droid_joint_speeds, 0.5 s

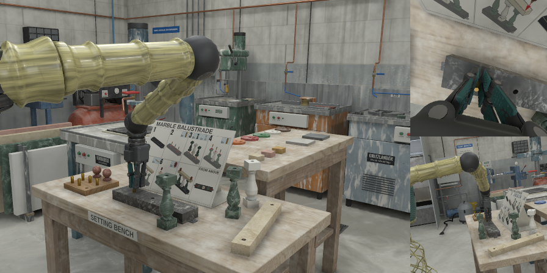R joints 98 21 59 95 -83 -62 76, 732 12 829, -2 0 -100, -10 -100 0, 10. Torso joints 690. Base. Camera -279 -960 1271, 82 54 -19, 55 -83 1

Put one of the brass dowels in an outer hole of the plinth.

[-0.01, -0.01, -0.02, -0.01, -0.01, 0.03, 0.00, 1.00, -0.001, 0.000, 0.000, 0.000]
